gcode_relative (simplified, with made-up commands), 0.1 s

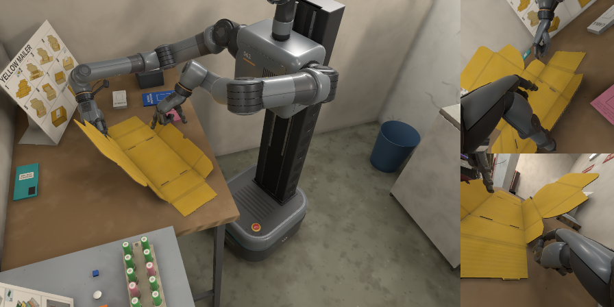R 598 -350 811, -6 26 -96, 44 88 21, 0, tips 35 77 94, 29 109 121, 6 40 64, -13 38 59. L 406 -173 880, 7 15 -99, -96 29 -2, 72, tips 17 13 122, 29 -107 123, 6 -44 75, -13 -40 67. Base. Camera 908 673 1743, -48 -49 -72, -75 66 5

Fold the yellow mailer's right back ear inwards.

T1 G91 G1 X0.8 Y0.7 Z-0.9 A0.2 B-0.1 C0.6 S0.0
T2 G91 G1 X9.8 Y9.1 Z2.6 A-0.5 B0.3 C-4.9 S60.2
T2 M100 (index) -0.5 1.9 0.7
